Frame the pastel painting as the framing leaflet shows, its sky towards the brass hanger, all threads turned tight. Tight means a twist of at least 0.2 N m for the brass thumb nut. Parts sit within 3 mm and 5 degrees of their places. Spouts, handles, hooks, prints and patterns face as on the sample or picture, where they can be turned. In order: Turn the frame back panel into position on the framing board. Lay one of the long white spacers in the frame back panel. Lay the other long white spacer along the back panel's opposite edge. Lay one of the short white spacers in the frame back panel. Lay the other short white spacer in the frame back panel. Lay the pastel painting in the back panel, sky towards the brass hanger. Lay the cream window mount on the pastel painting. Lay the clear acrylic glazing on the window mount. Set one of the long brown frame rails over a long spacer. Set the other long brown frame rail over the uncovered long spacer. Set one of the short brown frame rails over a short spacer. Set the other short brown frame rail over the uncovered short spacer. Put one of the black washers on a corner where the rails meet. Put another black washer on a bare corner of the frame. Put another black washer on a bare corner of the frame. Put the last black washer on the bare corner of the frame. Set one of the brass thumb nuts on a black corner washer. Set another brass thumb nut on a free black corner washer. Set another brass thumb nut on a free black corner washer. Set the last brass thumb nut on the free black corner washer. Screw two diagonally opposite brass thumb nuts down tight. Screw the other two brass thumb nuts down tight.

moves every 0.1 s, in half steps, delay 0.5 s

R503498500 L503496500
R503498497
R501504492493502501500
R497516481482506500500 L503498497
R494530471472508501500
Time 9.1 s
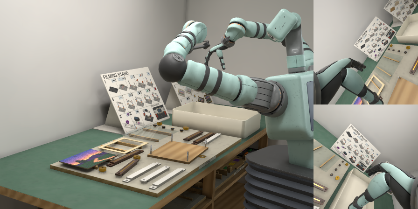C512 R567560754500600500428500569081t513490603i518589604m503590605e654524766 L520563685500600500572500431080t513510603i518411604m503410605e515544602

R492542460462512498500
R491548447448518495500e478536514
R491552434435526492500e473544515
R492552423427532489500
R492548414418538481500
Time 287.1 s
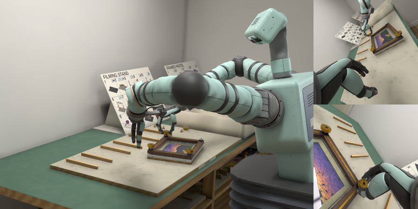C512 R515624701500600500400500509021t513524604i518558605m503556605e595557742 L488608608500600500517500402041t513488605i518434605m503433605e523547522

Ri500501500m500501500
R503496500t500498500i500502500m500502500
Rt500498500i500502500m500503500
R503494500t500497500i500503500m500503500
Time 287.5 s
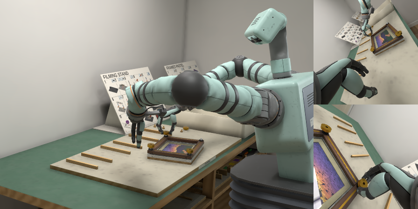C512 R515624701500600500400500509021t514524604i518558605m503557605e596557742 L488608608500600500517500402041t513488605i518434605m503433605e523547522

R503476500t500493500i500505500m500506500
R507460508
R520466541
R533478575
R540490592e570490527
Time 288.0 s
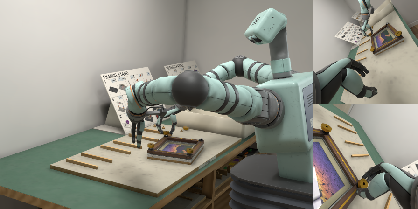C512 R515624701500600501400500509026t513521604i518560606m503559605e595556742 L488608608500600500517500402041t513488605i518434605m503433605e523547522

R542496598m501500500
R542496598
R542498595
R541498594
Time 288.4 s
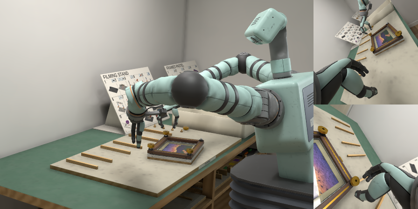C512 R517618707500600501400500509037t513515604i518565606m503564605e599553743 L488608608500600500517500402041t513488605i518434605m503433605e523547522

R539498595
R541498597500500500500
R541502594
R536522582
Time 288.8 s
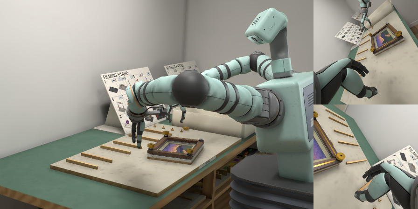C512 R526617729500600500400500509037t513515604i518565606m504565605e615552748 L488608608500600500517500402041t513488605i518434605m503433605e523547522

R529544565
R517550538
R506540513e489514502
R503520500
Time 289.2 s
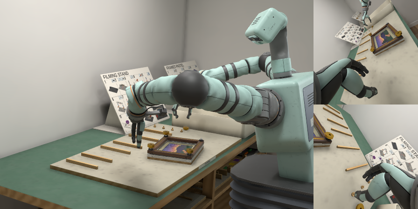C512 R535617750500600500400500509038t513515604i518565606m504565605e628552750 L488608608500600500517500402041t513488605i518434605m503433605e523547522

hold
hold
R502498499
hold
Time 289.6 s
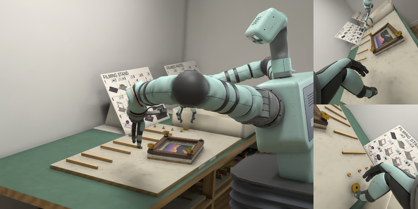C512 R540627762500600500400500509038t513515604i518565606m504565605e631557751 L488608608500600500517500402041t513488605i518434605m503433605e523547522

hold
hold
hold
hold
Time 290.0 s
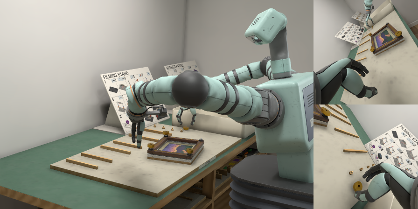C512 R540628762500600500400500509038t513515604i518565606m504565605e631557751 L488608608500600500517500402041t513488605i518434605m503433605e523547522

R502508499
R500520497
R500522497
R502518499498500501500
R502508499
R502500499
